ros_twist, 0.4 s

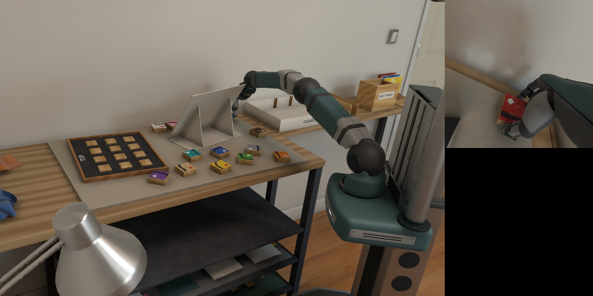R 526 -640 31, 12 6 -99, 41 -91 0, 36, tips 15 12 124, 15 82 126, 6 43 75. Base. Camera 423 1245 708, 6 -91 -41, -99 -10 8

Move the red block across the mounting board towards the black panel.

twist: {linear: {x: 0.000, y: 0.000, z: 0.009}, angular: {x: 0.00, y: 0.00, z: 0.00}}
gripper: {position: 0.020}
thumb: {thumb_x: 0.000, thumb_y: 0.023, thumb_z: -0.002}
index: {index_x: 0.001, index_y: -0.023, index_z: -0.003}
middle: {middle_x: 0.000, middle_y: 0.000, middle_z: -0.008}
cmd_vel: {linear: {x: 0.000, y: 0.000}, angular: {z: 0.000}}
